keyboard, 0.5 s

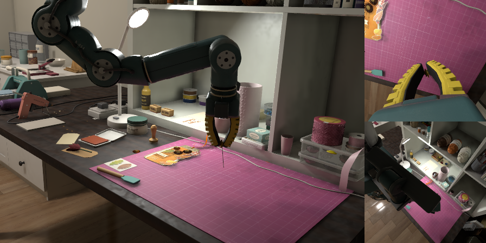R 114 319 901, 5 98 17, 98 -2 -19, 8. Base. Camera 1197, 1 28 96, 100 -4 0

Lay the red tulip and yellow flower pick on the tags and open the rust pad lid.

> a34 f12 s30 k17 q2 j5
